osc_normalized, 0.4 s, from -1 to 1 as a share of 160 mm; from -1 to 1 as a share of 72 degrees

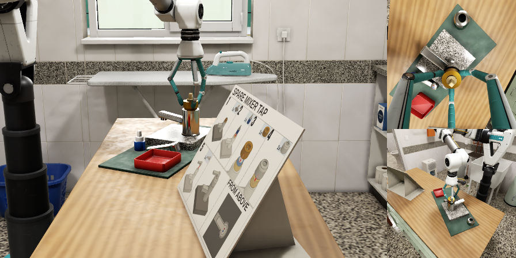R 574 -7 138, 0 0 -100, 98 -20 0, 43, tips 0 -28 198, 24 14 199, -24 14 199. Camera 656 -1568 484, -5 96 -27, 100 5 0

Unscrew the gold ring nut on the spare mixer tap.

[-0.005, -0.002, 0.000, 0.002, -0.001, 0.654, 0.68, 0.000, 0.000, 0.000, 0.000, 0.000, 0.000, 0.000, 0.000, 0.000]
